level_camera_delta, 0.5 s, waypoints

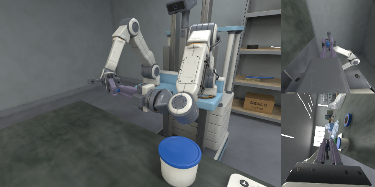R -106 175 496, 30 0 -96, 0 100 0, 13. L -78 176 499, -73 0 69, 2 -100 3, 10. Camera 363, -2 36 93, 100 5 0

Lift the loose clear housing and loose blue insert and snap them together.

R500499500500500500487 L494498493505497495490
